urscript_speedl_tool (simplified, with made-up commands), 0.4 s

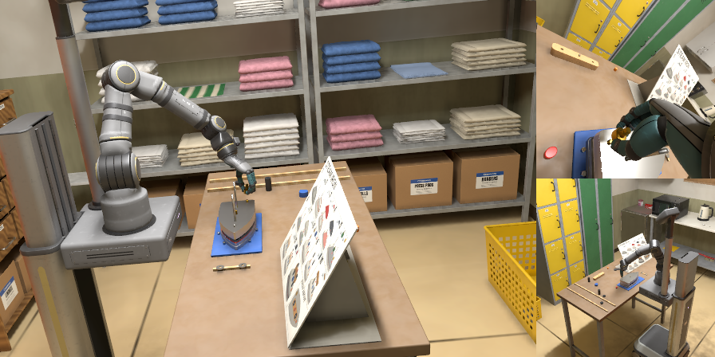R -124 622 1523, 1 100 0, 70 0 -71, 14, tips 13 25 104, 20 52 105, 5 51 105. Base. Camera 728, -3 36 93, 100 9 0

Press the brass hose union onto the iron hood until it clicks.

speedl(in_tool([-0.006, 0.001, 0.052, -0.03, 0.04, 0.00]), a=5)
rq_move(253)
set_thumb([-0.001, 0.000, 0.002])
set_index([0.000, -0.002, 0.001])
set_middle([0.001, 0.003, 0.002])
set_base([0.000, 0.000, 0.000])
